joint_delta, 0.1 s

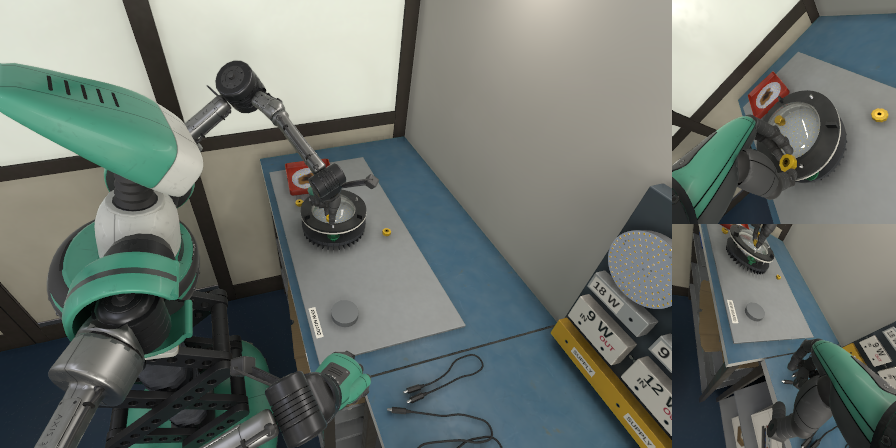R joints 100 116 -75 126 120 -68 -36, 362 -381 955, 1 0 -100, 71 70 1, 30, tips 16 16 107, 16 78 107, 6 43 74, -10 40 66, -21 39 60. L joints 137 16 -121 100 103 -101 151, 488 102 925, 0 1 -100, -16 -99 -1, 18, tips 15 -31 124, 24 -64 125, 6 -64 125, -10 -42 56, -22 -42 51. Torso joints 168. Base. Camera 296 -664 1605, 19 72 -67, 96 -27 -1

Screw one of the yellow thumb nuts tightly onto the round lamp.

R500500500500500500500501t500499501i500501500m500500500l500500500 L493495499492497503499485t500487496i499507498m500506497r500500500l500500500 B500500500
